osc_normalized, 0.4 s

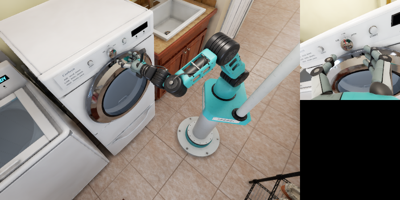R 624 151 1259, 87 -49 -5, -48 -82 -30, 67, tips 0 -40 122, 19 38 123, 0 42 123, -19 38 123. Camera 384 700 1785, 12 -53 -84, -98 -17 -4

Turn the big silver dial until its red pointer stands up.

[-0.190, 0.034, -0.003, 0.032, 0.068, 0.070, -0.59, 0.000, -0.018, -0.001, 0.000, 0.025, 0.001, 0.000, 0.012, 0.001, 0.000, 0.025, 0.001]
